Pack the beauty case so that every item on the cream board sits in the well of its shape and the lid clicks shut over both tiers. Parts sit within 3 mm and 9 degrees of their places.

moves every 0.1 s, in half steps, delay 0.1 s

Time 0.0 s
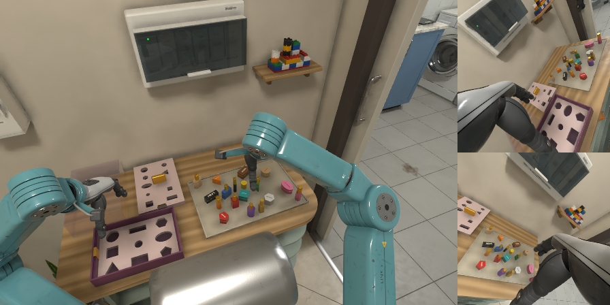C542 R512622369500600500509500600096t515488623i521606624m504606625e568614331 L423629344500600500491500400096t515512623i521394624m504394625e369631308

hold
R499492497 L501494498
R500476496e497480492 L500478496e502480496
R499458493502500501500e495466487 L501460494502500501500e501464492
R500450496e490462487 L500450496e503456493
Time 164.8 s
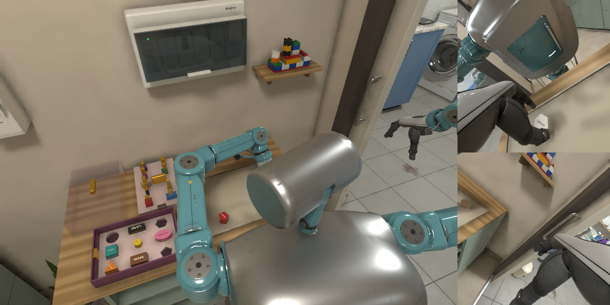C542 R639643413500600500482500598096t515488623i521606624m504606625e671642343 L531691405500600499447500585031t515485624i515421625m506457574e466640385

hold
hold
L499514502500496500500
L499528502500494500500
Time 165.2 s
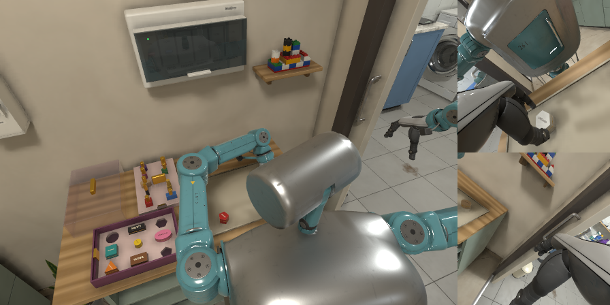C542 R639643413500600500482500598096t515488623i521606624m504606625e671642343 L532693406500600500447500585031t515485624i515421625m506457574e467641386

L500532500
L500526500
L500514500
hold
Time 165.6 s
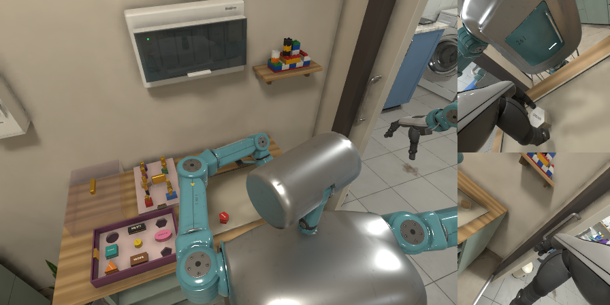C542 R639643413500600500482500598096t515488623i521606624m504606625e671642343 L532698406500600500445500583031t515485624i515421625m506457574e467644386

hold
Lt500497500i500503500
Lt500495500i500505500
Li500505500
Lt500496500i500505500
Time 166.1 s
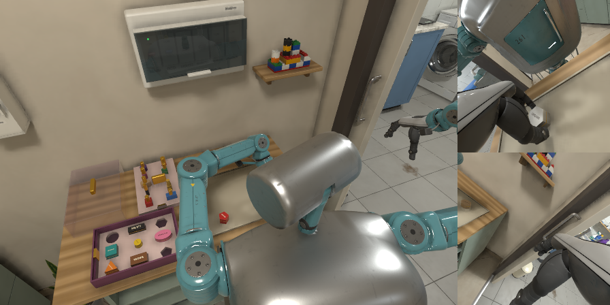C542 R639643413500600500482500598096t515488623i521606624m504606625e671642343 L532699406500600500445500583025t515481625i515426625m506457574e467644386

Lt500496500i500505500
Lt500496500i500505500
Lt500496500i500505500
Lt500498499i500503499
Lt500494499i501506499m500500498
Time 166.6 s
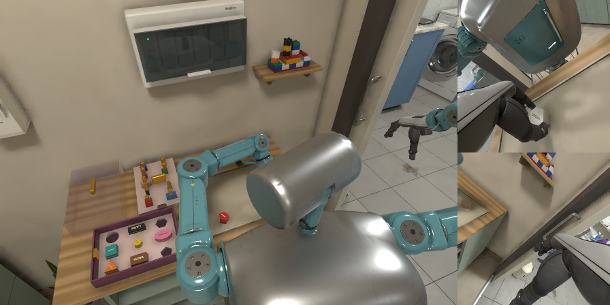C542 R639643413500600500482500598096t515488623i521606624m504606625e671642343 L532699406500600500445500583020t515478625i515430626m506457574e467644386

Lt500490498i501510498m500500497
Lt500489498m500500497
Lt501488498i501511498m500500497
Lm500500497
Lm500500497
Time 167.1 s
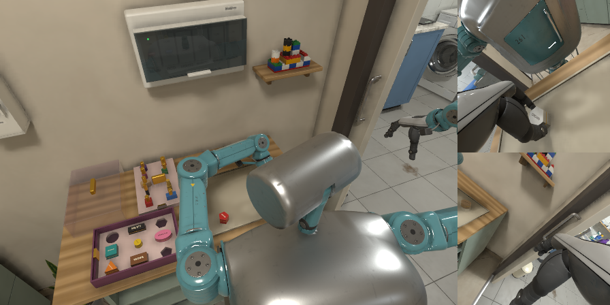C542 R639643413500600500482500598096t515488623i521606624m504606625e671642343 L532699406500600500445500583018t515477624i515431626m506457571e467644386

Lm500500497
hold
L500498500m500500497
L500490500
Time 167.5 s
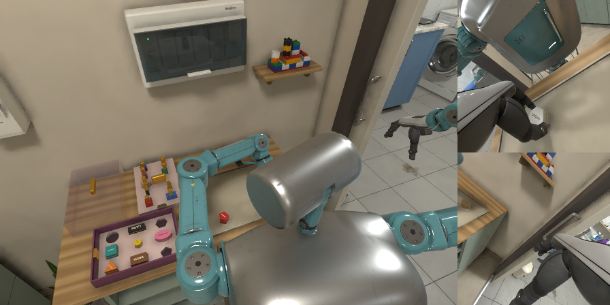C542 R639643413500600500482500598096t515488623i521606624m504606625e671642343 L532699406500600500445500583018t515477624i515431626m507457567e467644386

L500472500m500500497
L495452498500498500500e492468499
L470440493500492500500e462460492
L440440488500486500500m500499499e429464482
